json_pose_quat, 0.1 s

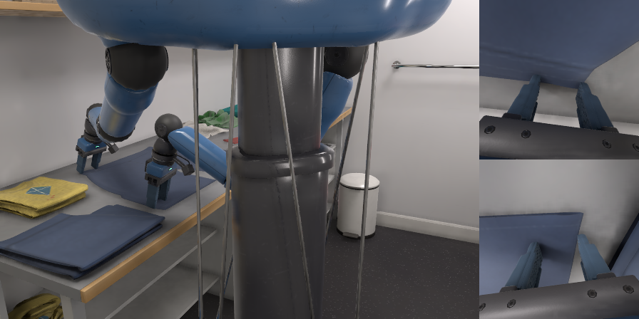R 385 183 817, 15 20 -97, -82 58 -1, 52. L 773 399 820, 32 28 -90, -66 75 0, 52. Base. Camera -760 245 1273, 92 -25 -29, -27 -96 -2
{"right": {"position": [0.385, 0.183, 0.817], "rotation": [0.112, -0.457, 0.881, 0.055], "gripper": 0.052}, "left": {"position": [0.773, 0.399, 0.820], "rotation": [0.206, -0.344, 0.913, 0.078], "gripper": 0.052}, "base": [0.000, 0.000, 0.000]}

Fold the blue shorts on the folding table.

{"right": {"position": [0.386, 0.181, 0.813], "rotation": [0.108, -0.454, 0.883, 0.055]}, "left": {"position": [0.773, 0.398, 0.814], "rotation": [0.203, -0.344, 0.914, 0.078]}, "base": [0.000, 0.000, -0.001]}
